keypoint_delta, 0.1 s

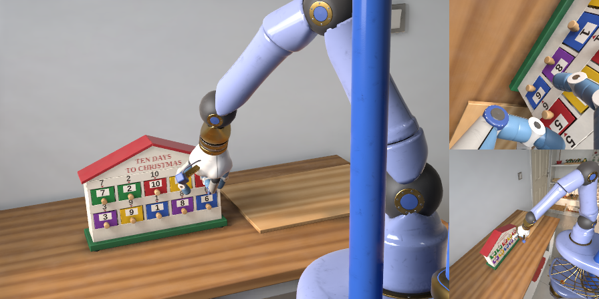R -67 564 1377, -15 89 44, -29 -46 84, 61, tips 0 29 102, 37 22 147, -38 21 147. Base. Camera 683, -2 32 95, 100 5 0

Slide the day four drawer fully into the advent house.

R514478461506502487504510490t500500500i501500500m499500501 B500500500
